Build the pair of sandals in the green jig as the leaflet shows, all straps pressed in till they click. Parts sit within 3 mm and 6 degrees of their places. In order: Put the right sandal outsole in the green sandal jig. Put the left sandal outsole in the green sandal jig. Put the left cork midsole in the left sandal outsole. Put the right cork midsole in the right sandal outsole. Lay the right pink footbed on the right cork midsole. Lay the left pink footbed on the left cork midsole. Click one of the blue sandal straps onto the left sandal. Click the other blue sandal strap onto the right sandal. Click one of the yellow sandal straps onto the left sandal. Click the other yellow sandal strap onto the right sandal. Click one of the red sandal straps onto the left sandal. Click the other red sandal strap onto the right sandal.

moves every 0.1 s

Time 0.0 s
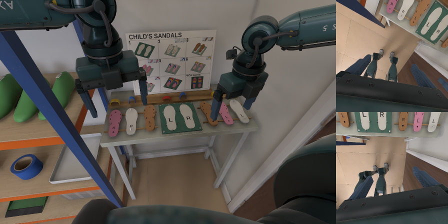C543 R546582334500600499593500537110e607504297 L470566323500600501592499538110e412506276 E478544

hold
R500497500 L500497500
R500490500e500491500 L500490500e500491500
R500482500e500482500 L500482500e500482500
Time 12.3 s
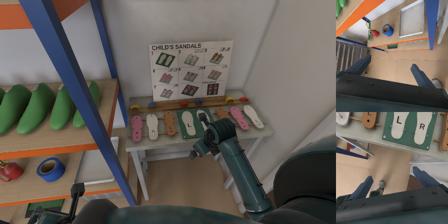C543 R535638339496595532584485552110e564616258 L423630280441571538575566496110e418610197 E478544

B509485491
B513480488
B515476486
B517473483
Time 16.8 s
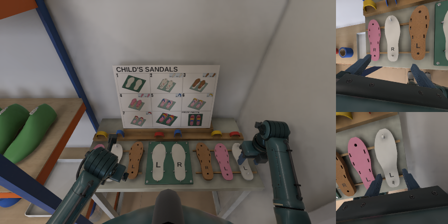C543 R580647332499600507600500501056e570613257 L444638319475591532592532479110e422614241 E500543

L497508517493490488500
L497508518493491488500
L497507518493491488500
L497507517493491489460
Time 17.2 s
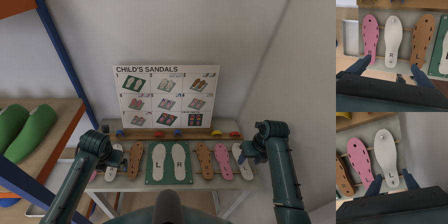C543 R580647332500600507600500501056e570613257 L443641325487597521598516489110e428615249 E500543

L498509515493492490460
L499511512493493491460
L499511507494495494460
L499511503496498498468
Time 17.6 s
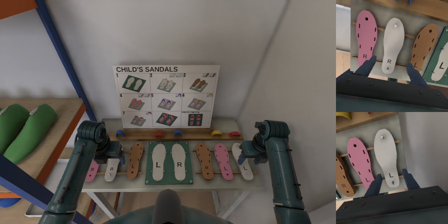C543 R580647332500600507600500501056e570613257 L443645331500600508600500500080e431613256 E500543

L499507500
L500502500500500500500
hold
hold
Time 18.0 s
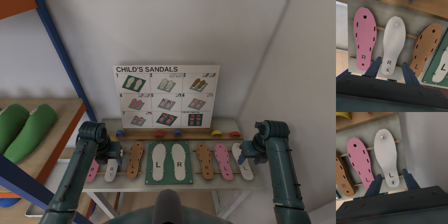C543 R580647332500600507600500501056e570613257 L442647331500600507600500501057e431613256 E500543

hold
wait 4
R501500500 L498508500
L496515500499500500497
L496516499
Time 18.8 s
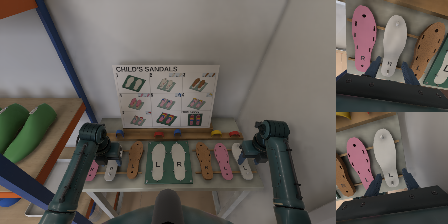C543 R580647332500600507600500501056e570613257 L442650331500600507600500501054e431614256 E500543

L498513500
L500509500500500501500
L500505500
hold
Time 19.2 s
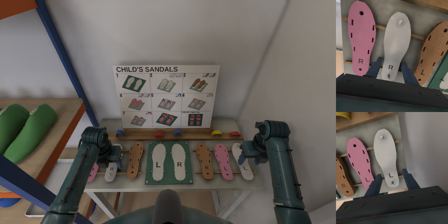C543 R580647332500600507600500501056e570613257 L441654331499600506600501501054e431614255 E500543

hold
L500500500500500500497
hold
L500500500500500500497
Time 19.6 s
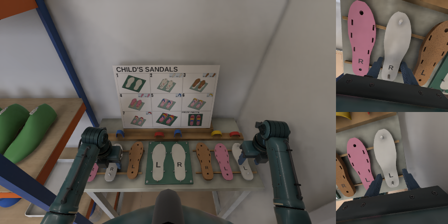C543 R580647332500600507600500501056e570613257 L441654331499600506600501501051e431614255 E500543

L500500500500500500497
L500500500500500500497
L500500500500500500497
L500500500500500500497
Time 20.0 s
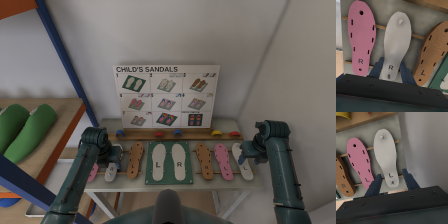C543 R580647332500600507600500501056e570613257 L441654331499600506600501501045e431614255 E500543

L500500500500500500497
hold
L500500500500500500497
hold
hold
L500500500500500500497
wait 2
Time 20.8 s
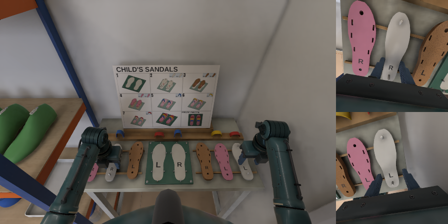C543 R580647332500600507600500501056e570613257 L441654331499600506600501501040e431614255 E500543

L500500500500500500497
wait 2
L500491499
L502483499500500500497
L510482500
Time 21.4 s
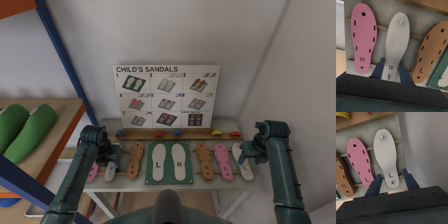C543 R580647332500600507600500501056e571613257 L441651331499600506600501501037e431614255 E500543

L521487501
L535493502
L546498501
L552501500500500499497
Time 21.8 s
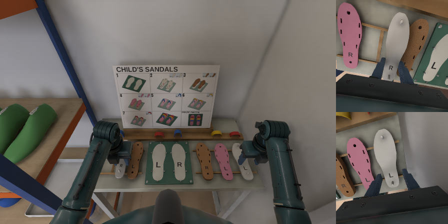C543 R580647332500600507600500501056e571613257 L455648332499600506600501501036e438614258 E500543

L553501501
L553501502
L554501501e524495510
L554501500e517493513
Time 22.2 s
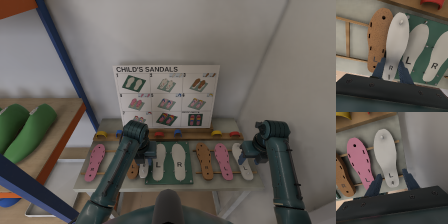C543 R580647332500600507600500501056e571613257 L475648332500600506600500501035e450612261 E500543

L553500501e512491518
L554501501e512489521
L552501501e515488521
L546501500e516488518
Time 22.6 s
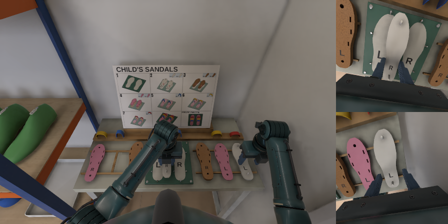C543 R580647332500600507600500501056e570613257 L497649332499600507600501501035e456608270 E500543

L537502500e517489512
L523504500
L511504500
L503503500
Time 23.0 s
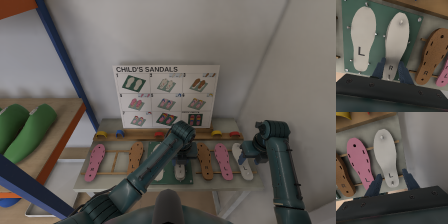C543 R580647332500600507600500501056e570613257 L511650332499600506600501501035e462604273 E500543

hold
hold
L500500500
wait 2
L499505501
